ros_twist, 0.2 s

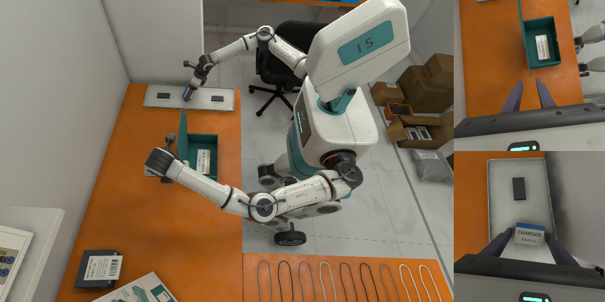R 627 -433 773, 39 -10 -91, -25 -97 0, 93. L 609 191 978, 0 -33 -94, -100 0 0, 36. Base. Camera 461 603 1793, -4 -54 -84, -100 -1 5

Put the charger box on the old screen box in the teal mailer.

right_twist: {linear: {x: 0.000, y: 0.002, z: 0.002}, angular: {x: 0.00, y: 0.00, z: 0.00}}
right_gripper: {position: 0.091}
left_twist: {linear: {x: 0.000, y: 0.000, z: 0.000}, angular: {x: 0.00, y: 0.00, z: 0.00}}
left_gripper: {position: 0.036}
cmd_vel: {linear: {x: 0.000, y: 0.000}, angular: {z: 0.00}}
